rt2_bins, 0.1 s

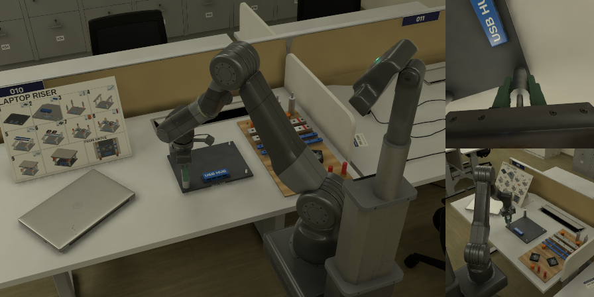R 487 276 66, 0 0 -100, -97 25 0, 25. Base. Camera -843 581 1213, 75 -25 -61, -33 -94 -2

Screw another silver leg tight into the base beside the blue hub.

0 128 128 128 128 128 85 220 128 128 128
